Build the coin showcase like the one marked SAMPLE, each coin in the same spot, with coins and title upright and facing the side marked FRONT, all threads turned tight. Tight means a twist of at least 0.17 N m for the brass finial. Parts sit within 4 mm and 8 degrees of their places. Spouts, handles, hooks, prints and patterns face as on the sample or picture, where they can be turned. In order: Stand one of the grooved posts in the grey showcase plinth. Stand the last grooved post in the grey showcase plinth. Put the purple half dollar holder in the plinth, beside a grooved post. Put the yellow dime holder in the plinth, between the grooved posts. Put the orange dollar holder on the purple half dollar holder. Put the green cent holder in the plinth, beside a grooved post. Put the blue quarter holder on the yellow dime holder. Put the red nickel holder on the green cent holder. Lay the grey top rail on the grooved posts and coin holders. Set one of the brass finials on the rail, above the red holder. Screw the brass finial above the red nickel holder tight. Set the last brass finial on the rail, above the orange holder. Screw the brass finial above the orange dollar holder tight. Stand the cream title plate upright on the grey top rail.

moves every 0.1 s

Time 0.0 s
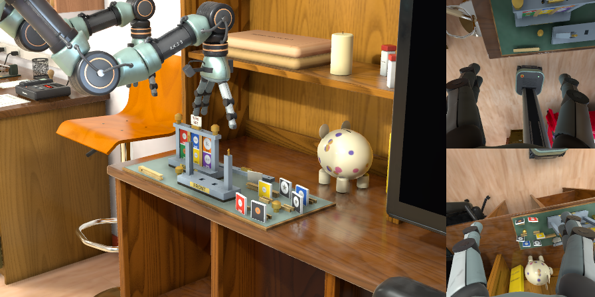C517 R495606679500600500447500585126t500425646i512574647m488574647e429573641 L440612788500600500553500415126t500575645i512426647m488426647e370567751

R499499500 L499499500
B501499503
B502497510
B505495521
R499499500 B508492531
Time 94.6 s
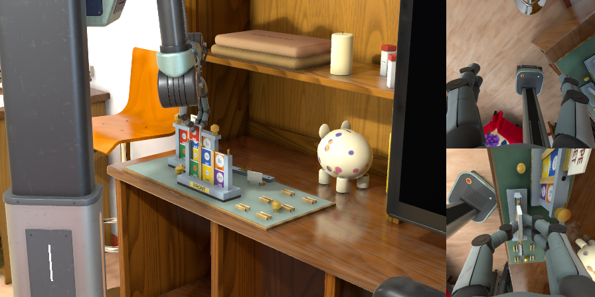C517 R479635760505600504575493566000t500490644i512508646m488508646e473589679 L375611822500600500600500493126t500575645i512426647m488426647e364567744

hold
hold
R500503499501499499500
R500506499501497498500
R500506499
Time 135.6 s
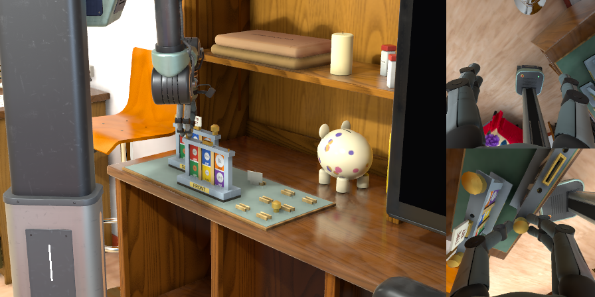C517 R474639766500600500471500404022t500479646i512518647m488519646e469589687 L375611822500600500600500493126t500575645i512426647m488426647e364567744

R500499499500529500500t500517493i500487495m500488496
R500500499500548500500t500527487i500480491m500480492
R500500498500557500500t500524488i500481492m500484493
R500500498500559500500t500522490i500482493m500486495
R499500497500559500500t500521491i500483494m500487496
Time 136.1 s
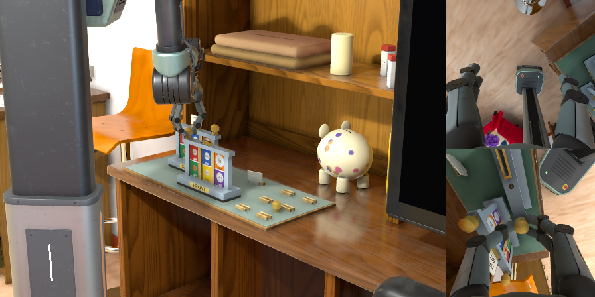C517 R474640766500600500408500460015t500483644i512515645m488514645e469589687 L375611822500600500600500493126t500575645i512426647m488426647e364567744

R499500497500559500500t500520491i500484494m500488496
R499500498500560500500t500519492
R499500498500560500500t500518492i500486495m500490496
R499500498500559500500t500517493i500487495
R498500498500559500500t500516494i500488496m500491497
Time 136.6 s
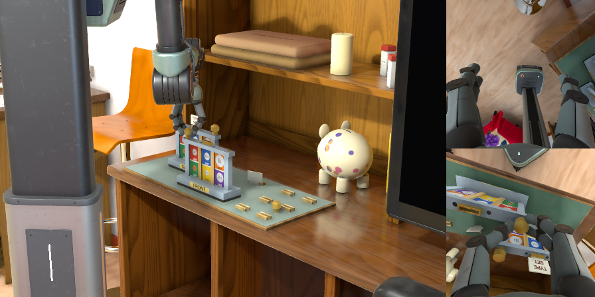C517 R474640766500600500419500559015t500483645i512515646m488514645e469589686 L375611822500600500600500493126t500575645i512426647m488426647e364567744

R498500498500559500500t500515494
R498500498500559500500m500492497
R498500498500559500500t500515494i500489496
R498500499500559500500t500514494m500493497
R498500499500558500500
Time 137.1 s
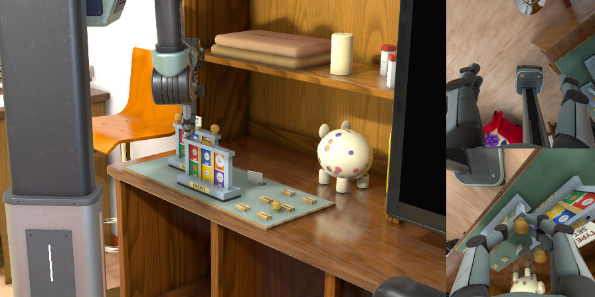C517 R474640765500600500511500599016t500482645i512515646m488515645e469589686 L375611822500600500600500493126t500575645i512426647m488426647e364567744

R498500499500558500500t500513495
R498500499500558500500t500514494m500492497
R499500500500560500500t500515494i500488496m500491497
R499500500500559500500
R499500500500558500500
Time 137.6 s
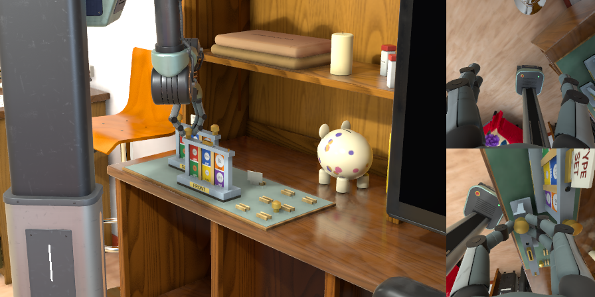C517 R474640765500600500591500541016t500483645i512516646m488515645e468589686 L375611822500600500600500493126t500575645i512426647m488426647e364567744

R499500500500559500500
R499500500500559500500
R500500500500559500500
R500500499500559500500
R500500499500558500500
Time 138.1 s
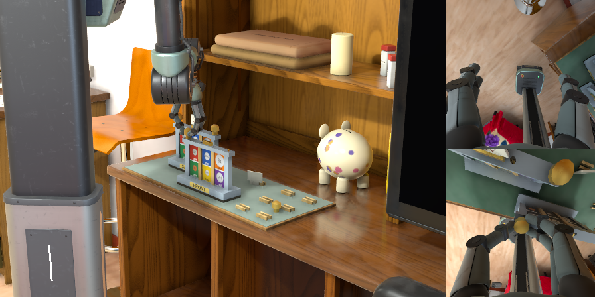C517 R474640766500600500581500442016t500483645i512516646m488515645e468589687 L375611822500600500600500493126t500575645i512426647m488426647e364567744

R500500499500558500500t500511496i500491497m500494498
R500500499500559500500t500504499i500497499m500498499
R500500499500555500500t500499500i500501500m500501500
R500500499500536500500t500498500i500502500m500502500
Rt500497500i500503500m500503500
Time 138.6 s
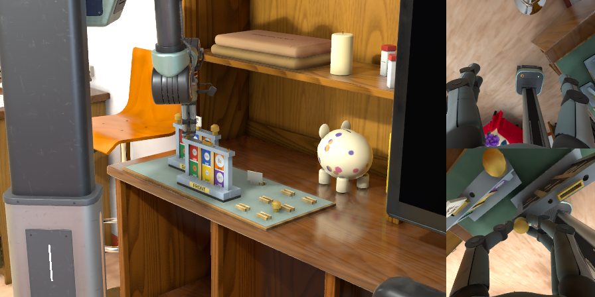C517 R474640766500600500512500401020t500480645i512517646m488516645e469589687 L375611822500600500600500493126t500575645i512426647m488426647e364567744

Ri500503500m500503500
Rm500502500
R500499499500497500500i500503500m500502500
R500498499500478500500t500499500m500502501
R500497499501458500500m500503501
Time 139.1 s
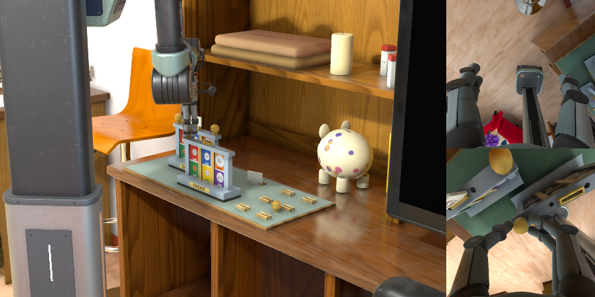C517 R474640766500600500531500405025t500478645i512521646m488520646e469589687 L375611822500600500600500493126t500575645i512426647m488426647e364567744

R499498499501447500500t500498500
R499499499500445500500
R499499499500445500500
R500499499500444500500
R500499498500445500500
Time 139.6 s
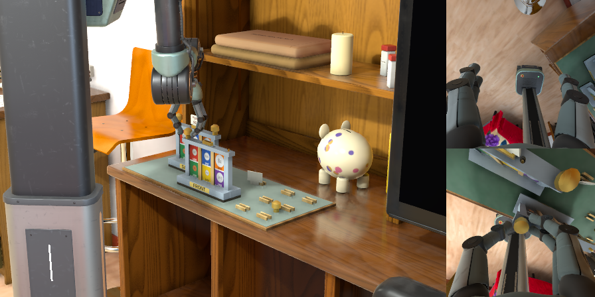C517 R474640766500600500593500463028t500477645i512521646m488521646e469589687 L375611822500600500600500493126t500575645i512426647m488426647e364567744

R500499498500444500500
R499499499501443500500
R499499499501445500500
R500499498500445500500
R500499498500445500500
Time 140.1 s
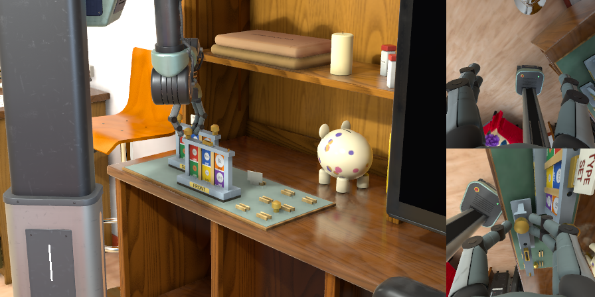C517 R474639765500600500575500566028t500477645i512521646m488521646e468589686 L375611822500600500600500493126t500575645i512426647m488426647e364567744

R500499499500445500500
R500499499500445500500
R500499499500444500500
R500499499500443500500
R500499499500444500500
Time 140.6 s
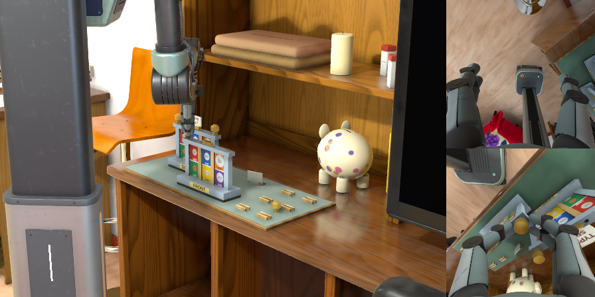C517 R474639765500600500486500599028t500477645i512521646m488521646e469589686 L375611822500600500600500493126t500575645i512426647m488426647e364567744

R500499499500444500500
R500499499500445500500
R500499499500444500500
R500499500500443500500
R500499500500444500500
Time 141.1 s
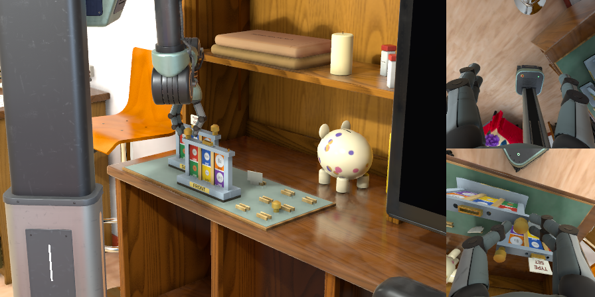C517 R474639766500600500410500543028t500477645i512521646m488521646e469589686 L375611822500600500600500493126t500575645i512426647m488426647e364567744

R500499499500444500500
R500499499500444500500
R500499499500444500500
R499499500500445500500
R499500500500444500500
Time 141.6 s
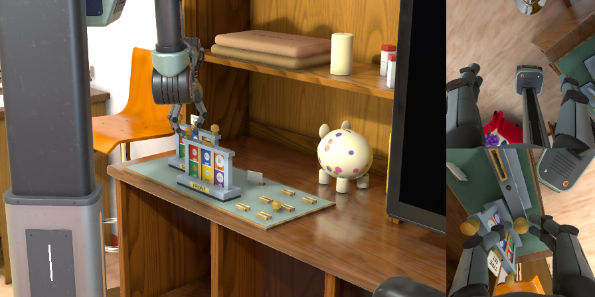C517 R474639766500600500414500449028t500477645i512521646m488521646e469589687 L375611822500600500600500493126t500575645i512426647m488426647e364567744

R499499499500444500500t500504500i500497500m500497500
R500499499500444500500t500508500i500494500m500494500
R499499499500448500500t500507498i500495499m500495499
R499499499500468500500t500499500i500498500m500498500
R499499499500492500500t500498500i500496500m500501500
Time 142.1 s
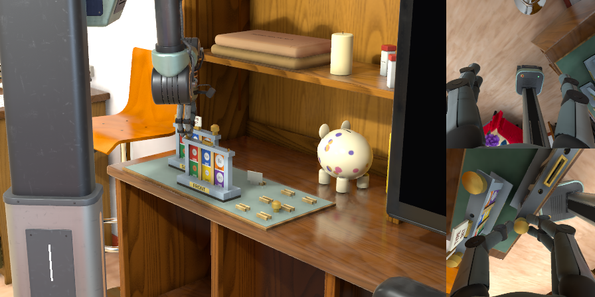C517 R474639766500600500474500403020t500480645i512517646m488517646e468589687 L375611822500600500600500493126t500575645i512426647m488426647e364567744

R499500499500504500500t500508498i500496499m500495499
R499500499501511500500t500521492i500487495m500486495
R500500499501528500500t500523490i500485494m500484494
R500501498500547500500i500484493m500484493
R499501498500557500500t500524488i500482492m500482493
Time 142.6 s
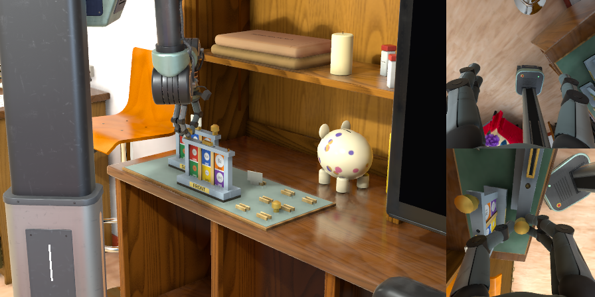C517 R474640766500600500432500426015t500483645i512515645m488515645e469589686 L375611822500600500600500493126t500575645i512426647m488426647e364567744

R499501498500558500500t500525487i500481492m500481492
R499502498500559500500t500528485i500479491m500479491
R499502498500558500500m500480491
R499502498500559500500t500527485
R499502498500559500500
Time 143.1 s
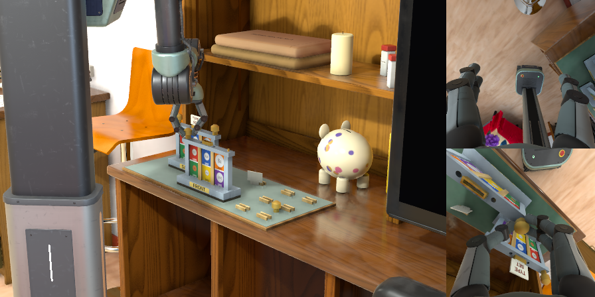C517 R474640766500600500402500521014t500484644i512514645m488515645e469589686 L375611822500600500600500493126t500575645i512426647m488426647e364567744

R499502499500559501500
R499502499500559500500
R499502499500560500500
R499502498500560500500
R499502498500560500500
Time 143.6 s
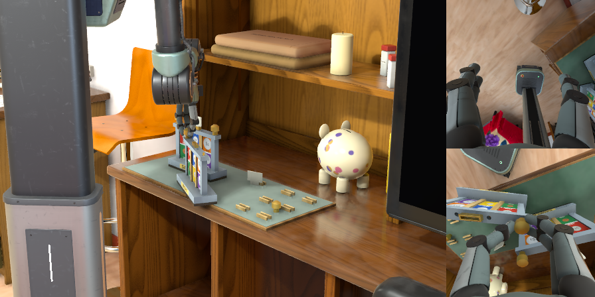C517 R474640765500600500466500594014t500484644i512515645m488515645e469589686 L375611822500600500600500493126t500575645i512426647m488426647e364567744

R499502499500558500500
R499502499500539500500
hold
hold
hold
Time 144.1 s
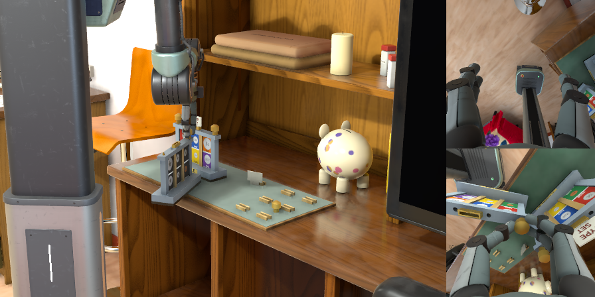C517 R474640765500600500510500599014t500484644i512515645m488515645e469589686 L375611822500600500600500493126t500575645i512426647m488426647e364567744

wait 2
R500500500
R500499500500498500500
R500499500500494500500
R500499499500489500500
R500499499500486500500
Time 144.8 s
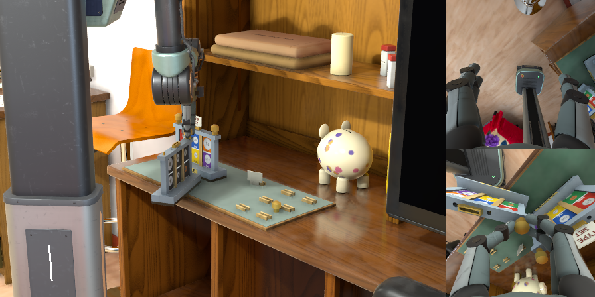C517 R474640765499600500500500600014t500484644i512515646m488515645e469589686 L375611822500600500600500493126t500575645i512426647m488426647e364567744

R500499499500485499500
R500499499500489499500
hold
hold
R500499501500494500500
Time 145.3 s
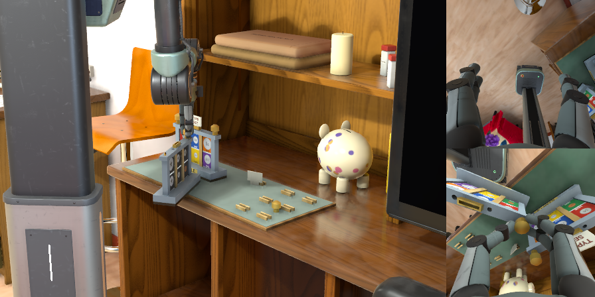C517 R474640765500600500488500599014t500484644i512516646m488514645e468589686 L375611822500600500600500493126t500575645i512426647m488426647e364567744

R499499503500489500500
R499499505500485500500
R499499506500484500500i500477490
R499499505500483500500
R499499504500484500500
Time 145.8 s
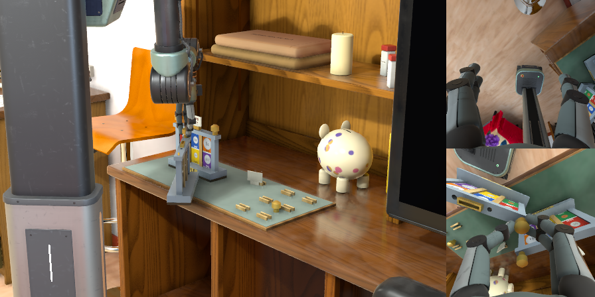C517 R473640768500600500463500593014t500484644i512516646m488514645e468589688 L375611822500600500600500493126t500575645i512426647m488426647e364567744

R499499502500490500500
hold
hold
hold
R500499499500493499500
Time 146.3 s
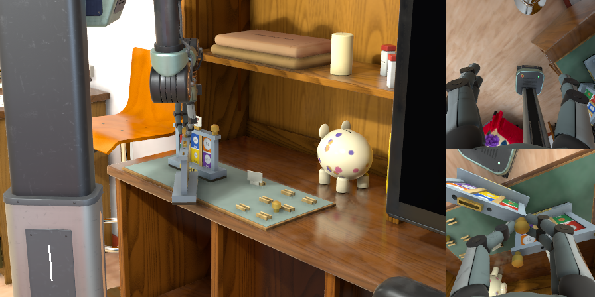C517 R473640768500600500458500591014t500484644i512516646m488514645e468589689 L375611822500600500600500493126t500575645i512426647m488426647e364567744

R500499499500487499500
R500499499500482500500
R501499499500480500500
R501499499500479500500
R501499499500480500500
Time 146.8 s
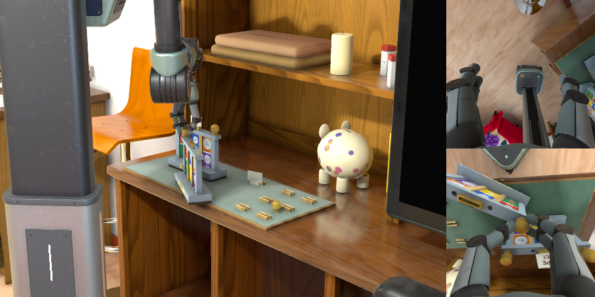C517 R473640768500600500432500574014t500484644i512516646m488514645e468589689 L375611822500600500600500493126t500575645i512426647m488426647e364567744

R500499499500480500500
R500499500500479499500
R500499500500479499500
R500499500500479500500
R500499499500481500500
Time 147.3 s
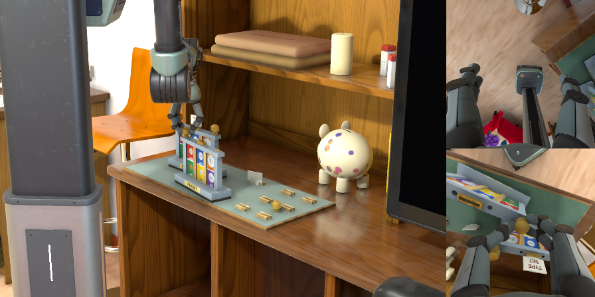C517 R473640768500600500411500546014t500484644i512516646m488514645e468589689 L375611822500600500600500493126t500575645i512426647m488426647e364567744

R500499499500483500500
R500499499500489500500
hold
hold
hold
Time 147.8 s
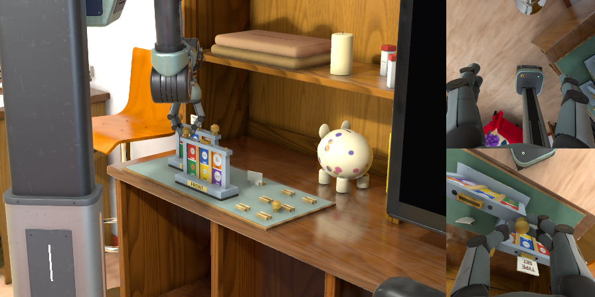C517 R473640768500600500407500536014t500484644i512516646m488514645e468589689 L375611822500600500600500493126t500575645i512426647m488426647e364567744

R500501499500503499500
R500502499500507500500
R500503499500511500500
R500505499500513500500
R500505499500516500500
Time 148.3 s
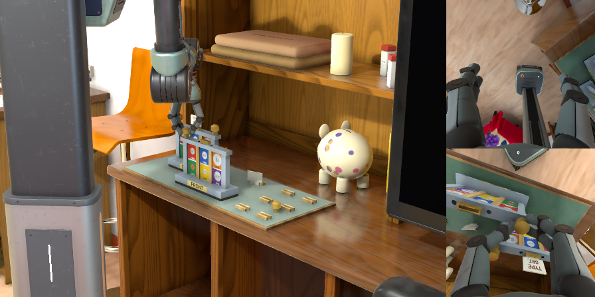C517 R473640768500600500414500551014t500484644i512515645m488515645e468589689 L375611821500600500600500493126t500575645i512426647m488426647e364567744

R500505499500517500500
R500505499499512500500
hold
hold
R500502499500500500500t500520491i500483493m500484494
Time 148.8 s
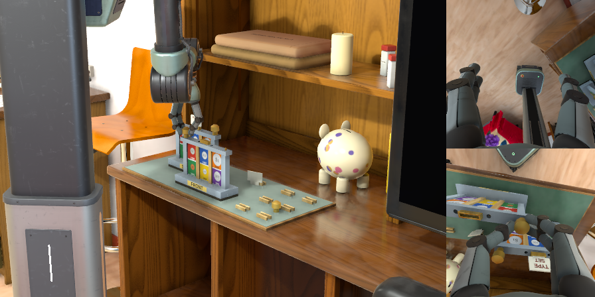C517 R473640768499600500420500560014t500484644i512515645m488515645e468589689 L375611822500600500600500493126t500575645i512426647m488426647e364567744

R500500499500499499500t500507497i500494498m500494498
R500499499500499499500t500499500i500501500m500501500
Rt500498500i500502500m500502500
R500499499500501500500t500498500i500503500m500503500
Rt500497500i500504500m500503500
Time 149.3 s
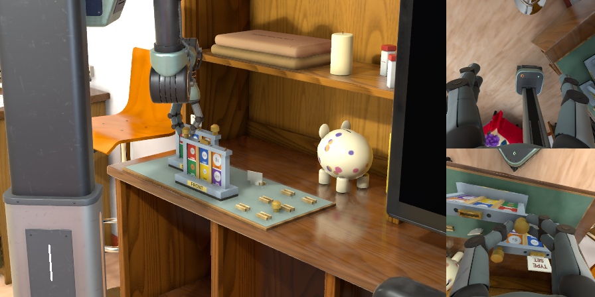C517 R473640768500600500419500559019t500481644i512517645m488518646e467589689 L375611822500600500600500493126t500575645i512426647m488426647e364567744

Rm500503500
Ri500503500
Rm500502500
R500494499t500498501i500502501m500502501
R500487498t500497501i500502501m500503501
R500479499i500502501
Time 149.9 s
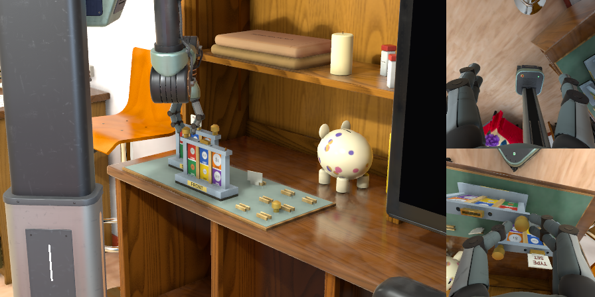C517 R473638768500600500420500559027t500477645i512522646m488522646e468589689 L375611822500600500600500493126t500575645i512426647m488426647e364567744

R501476498t500497500i500503500m500503500
R508481495i500503500
R516490491499500501500t500498500m500502500
R525501486
R532507483499499501500
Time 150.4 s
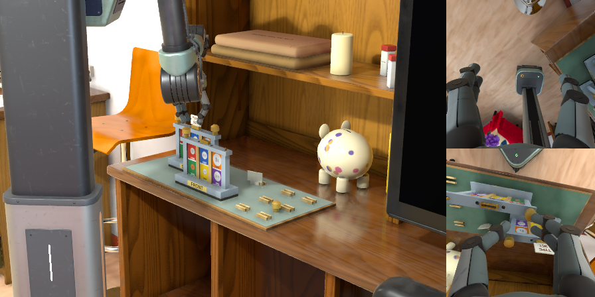C517 R477631766499600499420500559033t500475645i512525646m488525646e476588688 L375611822500600500600500493126t500575645i512426647m488426647e364567744

R538513479498498501500
R540517476
R541520473499499501500
R542522471499498500500
R542523469499498500500
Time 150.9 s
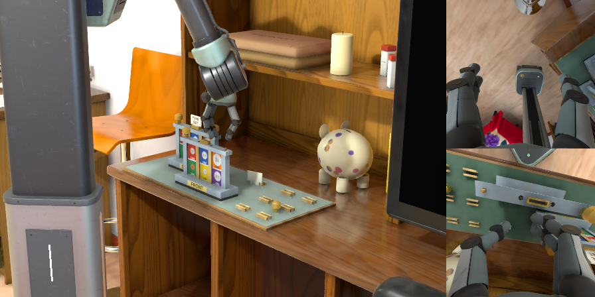C517 R500640753498600497418501557034t500474645i512525646m488525646e502580675 L375611822500600500600500493126t500575645i512426647m488426647e364567744

R539523467499498500500
R537523465500497500500
R535523463501497500500
R532523460501497500500
R531523456501497500500
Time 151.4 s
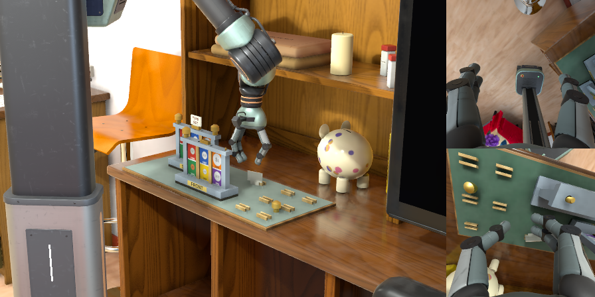C517 R520653735498600496415500553034t500474645i512525646m488525646e518566663 L375611822500600500600500493126t500575645i512426647m488426647e364567744

R527522455501497500500
R523519458502497499500
R520517460502496499500
R517515463502497499500
R513512468501498499500
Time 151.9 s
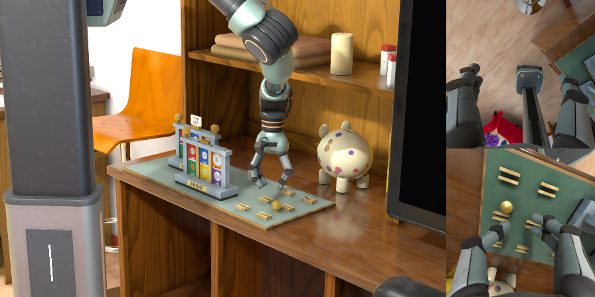C517 R531663716499600499412499548034t500474645i512525646m488525646e525555653 L375611822500600500600500493126t500575645i512426647m488426647e364567744

R509508475501498499500
R505504485
hold
hold
hold
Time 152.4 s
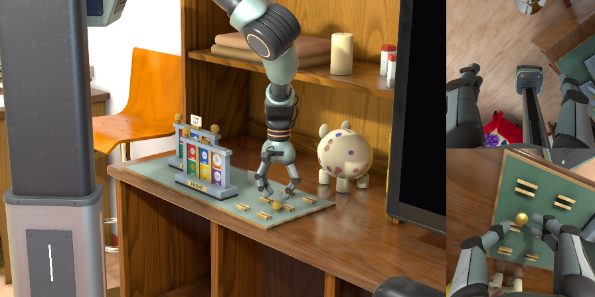C517 R535666708500600500411500546034t500474645i512525646m488525646e525552651 L375611822500600500600500493126t500575645i512426647m488426647e364567744

hold
hold
R498499499
hold
hold
hold
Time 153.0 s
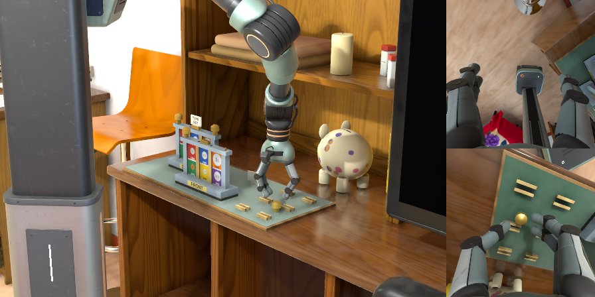C517 R535666708500600500411500546034t500474645i512525646m488525646e525553651 L375611822500600500600500493126t500575645i512426647m488426647e364567744

R499507500
R499515500500500499500t500503500i500496500m500496500
R498518500t500504500
R498516499t500504500i500495500m500495500
R499510499t500504500i500495500m500495500
